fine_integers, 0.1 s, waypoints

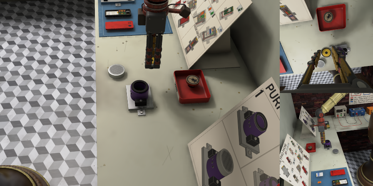R 691 267 116, 0 1 -100, 8 -100 0, 43. Camera 685 -404 703, -3 66 -75, 100 7 2
69145,26680,11637,-31342,-1227,-71,4283

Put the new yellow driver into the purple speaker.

68033,23997,11869,-31382,-1448,53,3540
